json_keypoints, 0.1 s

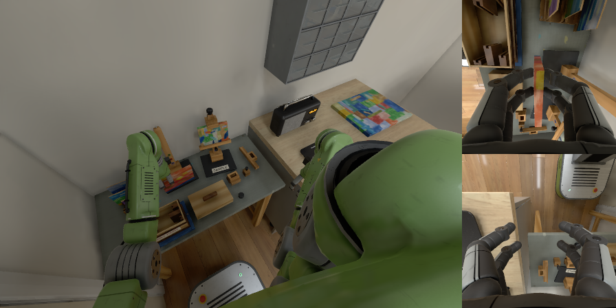R 252 -441 197, -2 3 -100, -4 100 3, 70, tips 18 -46 147, 18 40 147, -18 40 147, -18 -40 147. L 548 28 185, 12 0 -99, 99 6 12, 10, tips 19 12 146, 18 -14 146, -18 -13 146, -18 12 146. Base. Camera 97 -35 862, 52 -28 -81, -47 -88 0
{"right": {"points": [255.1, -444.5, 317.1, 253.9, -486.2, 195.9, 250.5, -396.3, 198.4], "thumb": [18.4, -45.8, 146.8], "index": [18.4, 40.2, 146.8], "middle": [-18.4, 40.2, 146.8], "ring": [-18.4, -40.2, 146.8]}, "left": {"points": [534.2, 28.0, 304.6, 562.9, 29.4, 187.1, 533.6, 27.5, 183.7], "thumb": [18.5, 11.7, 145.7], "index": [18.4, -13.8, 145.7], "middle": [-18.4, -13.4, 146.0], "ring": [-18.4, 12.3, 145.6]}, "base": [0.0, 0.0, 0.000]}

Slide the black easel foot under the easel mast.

{"right": {"points": [291.2, -465.2, 316.7, 290.1, -511.7, 195.6, 286.3, -412.7, 198.1], "thumb": [18.4, -47.7, 146.8], "index": [18.4, 47.5, 146.8], "middle": [-18.4, 47.5, 146.8], "ring": [-18.4, -47.3, 146.8]}, "left": {"points": [554.9, 60.3, 336.1, 578.5, 62.7, 218.1, 558.7, 60.4, 215.8], "thumb": [18.5, -8.8, 135.2], "index": [18.4, 16.7, 129.2], "middle": [-18.4, 17.6, 128.9], "ring": [-18.4, -16.7, 129.1]}, "base": [0.1, -0.1, 0.000]}
